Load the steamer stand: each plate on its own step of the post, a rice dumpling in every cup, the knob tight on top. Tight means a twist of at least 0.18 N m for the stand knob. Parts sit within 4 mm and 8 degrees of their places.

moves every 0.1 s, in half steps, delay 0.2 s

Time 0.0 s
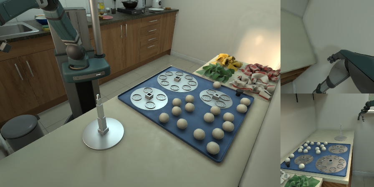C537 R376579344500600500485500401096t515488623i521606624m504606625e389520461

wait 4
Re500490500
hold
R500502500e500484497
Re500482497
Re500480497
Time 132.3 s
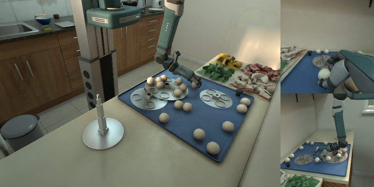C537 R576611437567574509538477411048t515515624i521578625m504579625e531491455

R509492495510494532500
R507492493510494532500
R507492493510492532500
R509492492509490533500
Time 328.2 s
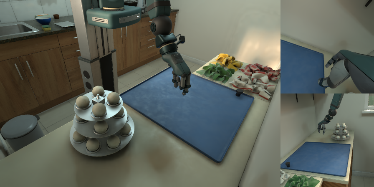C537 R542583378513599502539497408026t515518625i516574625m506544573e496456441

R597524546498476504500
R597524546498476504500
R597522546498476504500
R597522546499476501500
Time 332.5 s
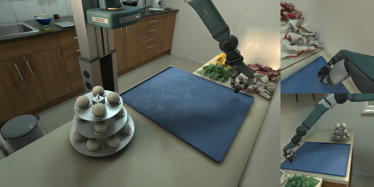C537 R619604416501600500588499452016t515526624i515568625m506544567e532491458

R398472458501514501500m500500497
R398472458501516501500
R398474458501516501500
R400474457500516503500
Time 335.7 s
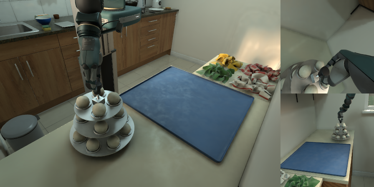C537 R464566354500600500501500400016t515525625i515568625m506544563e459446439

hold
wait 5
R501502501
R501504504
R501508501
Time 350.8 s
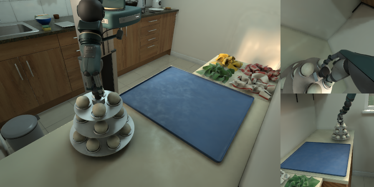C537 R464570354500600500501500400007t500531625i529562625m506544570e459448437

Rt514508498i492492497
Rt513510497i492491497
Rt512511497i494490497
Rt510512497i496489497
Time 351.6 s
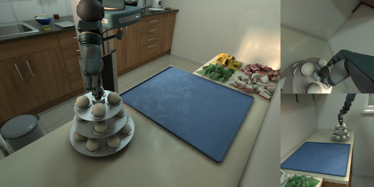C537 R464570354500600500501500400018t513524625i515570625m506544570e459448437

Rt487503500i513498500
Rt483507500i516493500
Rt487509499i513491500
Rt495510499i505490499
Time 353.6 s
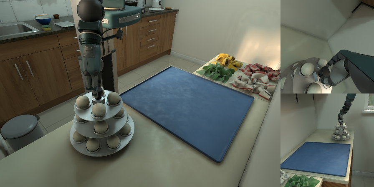C537 R464570354500600500501500400020t513523625i515571625m506544570e459448437

Rt484505500i516494500
Rt484509499i515491500
Rt491510499i508491499
Rt501512499i500490498
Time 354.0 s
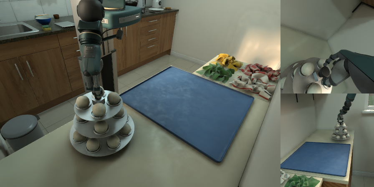C537 R464570354500600500501500400016t499525625i530568625m506544570e459448437

Rt508513500i494488498
Rt510512499i493489497
Rt510507500i494492498
Rt511506500
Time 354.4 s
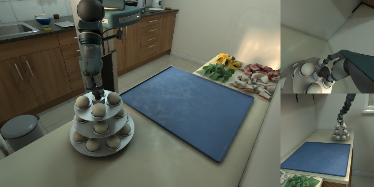C537 R464570354500600500501500400004t498533625i531560625m506544570e459448437

Rt512506499i493493497
Rt513506499i493494497
Rt514507498i492494497
Rt514508498i492492497
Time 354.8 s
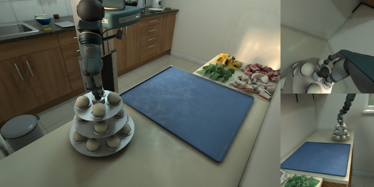C537 R464570354500600500501500400009t501530625i527563625m506544570e460448437

Rt513510497i492491497
Rt512511497i494490497
hold
Rt504498500i498503500
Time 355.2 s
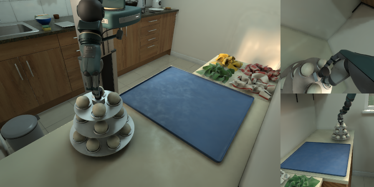C537 R464570354500600500501500400015t510525625i517567625m506544570e459448437

Rt502496500i499505500
Rt499496500i501505500
Rt493499500i508502500
Rt486504500i514497500
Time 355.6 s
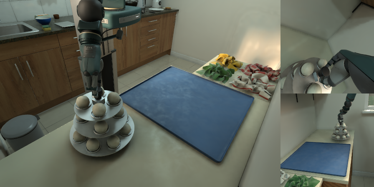C537 R464570354500600500501500400021t514522625i515572625m506544570e459448437

Rt483508500i516492500
Rt487510499i511491499
Rt497510500i503490499
Rt506512500i496489498
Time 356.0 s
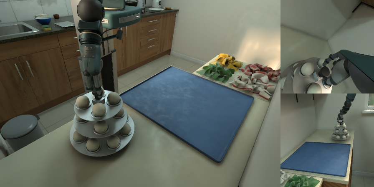C537 R464570354500600500501500400013t496527625i532566625m506544570e459448437

Rt510513499i493488497
Rt510507500i494492498
Rt510506500
Rt512506500i494493498
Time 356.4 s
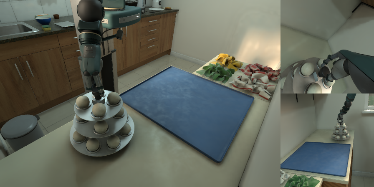C537 R464570354500600500501500400004t498534624i531561625m506544570e459448437

Rt512506499i493493497
Rt513507498i492493497
Rt514508498i492493497
Rt514510497i493492497
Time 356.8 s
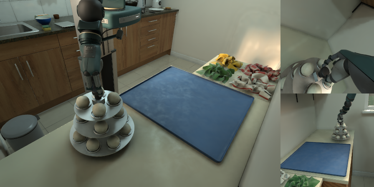C537 R464570354500600500501500400010t502529625i526564625m506544570e460448437

Rt513511497i494491497
Rt511512497i495490497
Rt505499500i496502500
Rt503497500i498505500
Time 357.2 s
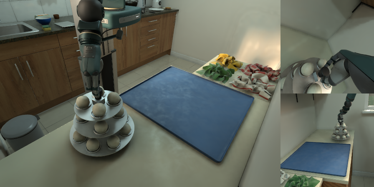C537 R464570354500600500501500400016t511525625i517568625m506544570e459448437

Rt501496500i500505500
Rt496498500i505503500
R500502500t488501500i512498500
Rt483506500i516493500
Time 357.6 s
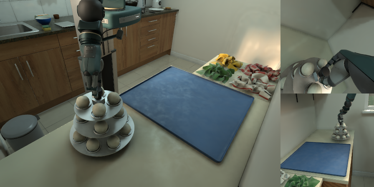C537 R464570354500600500501500400022t513522625i516573625m506544570e460448437

Rt484509499i514491500
Rt493510499i507491499
Rt503512499i498490498
Rt509513500i493488497
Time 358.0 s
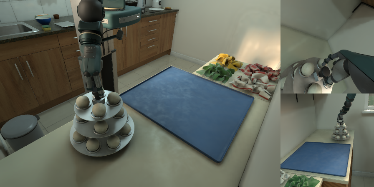C537 R464571354500600500501500400010t495529625i533564625m506544570e460448437

Rt511508501
Rt511507500i495492498
Rt511506500i494493498
Rt512506499i493493497
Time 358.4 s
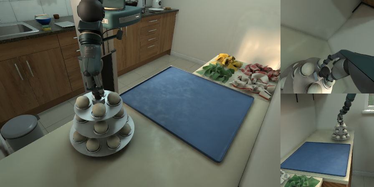C537 R464570354500600500501500400005t498532625i530561625m506544570e460448437

R500500500t512507498i492493497
R499500501t513508498i492493497
Rt514509497i493492496
Rt513511497i493491497
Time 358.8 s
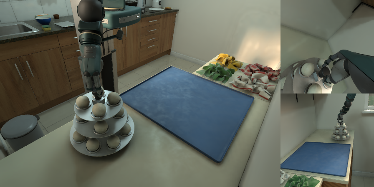C537 R464571354500600500501500400012t504528625i524565626m506544570e460448437

Rt511512497i494489497
Rt505500500i495500500
Rt502497500i498503500
Rt501495500i500504500
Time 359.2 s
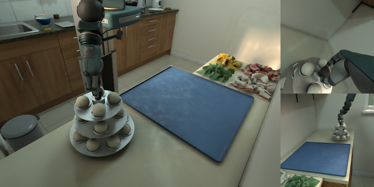C537 R464571354500600500501500400016t513525625i515569625m506544570e459448437

Rt498497499i503503499
Rt491500500i509500500
Rt484505500i515495500
Rt483509499i516492500
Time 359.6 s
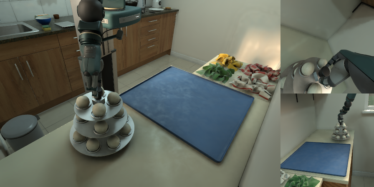C537 R464571355500600500501500400022t511522625i518572625m506544570e459448437

Rt489510499i510491499
Rt499511500i501490499
Rt507512500i495488498
Rt510512500i493488498
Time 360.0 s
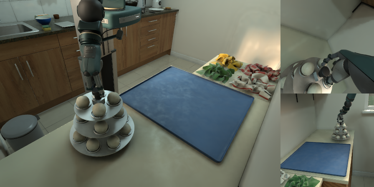C537 R464571354500600500501500400007t495531624i533563625m506544570e459448437

Rt511507501i494492498
Rt511506500
Rt511506499i493493497
Rt513506498i493493496
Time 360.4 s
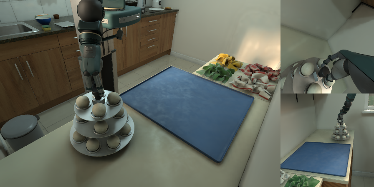C537 R464570354500600500501500400005t499533625i530562626m506544570e459448437

Rt514507498i492493496
Rt514508498i492492497
Rt513509497i492491497
Rt512511497i494490497
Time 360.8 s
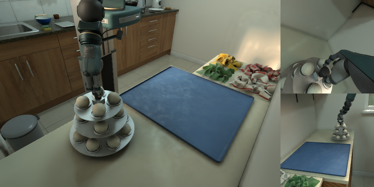C537 R464571354500600500501500400013t506528625i523567625m506544570e459448437

Ri496489497
Rt504498500i497502500
Rt502496500i499505500
Rt500495500i501504500
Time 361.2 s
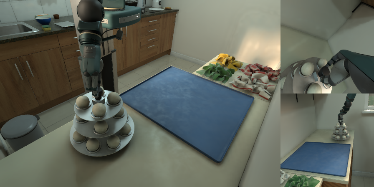C537 R464571354500600500501500400016t513525625i515569625m506544570e459448437

R500500500t494498500i507502500
Rt487502500i513497500
Rt482507500i516493500
Rt486510499i512491499
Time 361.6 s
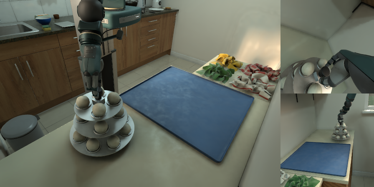C537 R464571354500600500501500400021t508522625i522572625m506544570e459448437

Rt495510499i505491499
Rt505512500i497489499
Rt510512500i493488498
Rt511507500i494491498
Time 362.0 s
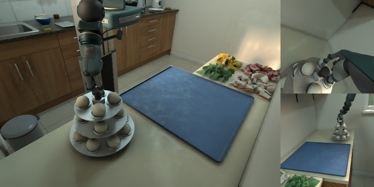C537 R464571354500600500501500400005t497532624i532562625m506544570e459448437

Ri494492497
Rt511506500i494493497
Rt511506499i493493497
Rt512507498i492493497
